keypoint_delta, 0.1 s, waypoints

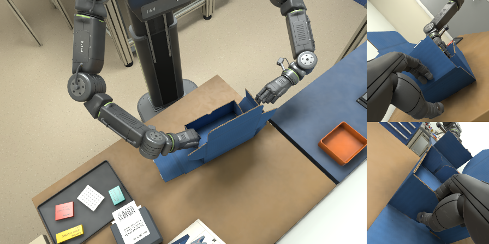R -22 904 405, 24 96 11, 87 -27 41, 0, tips 14 32 104, 19 42 106, 5 43 105, -9 36 47, -18 35 42. L 232 860 538, -46 82 -35, 65 57 49, 41, tips 13 -13 104, 20 -66 105, 5 -67 105, -8 -34 56, -18 -33 50. Base. Camera 938, -5 88 47, 100 6 0

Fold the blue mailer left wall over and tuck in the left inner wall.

R499507499502499503502499503t499517493i498490496m499491495r500500500l501499501 L456492467482492498487492511t500499500i500500500m500501500r500501500l501500500 B500500500
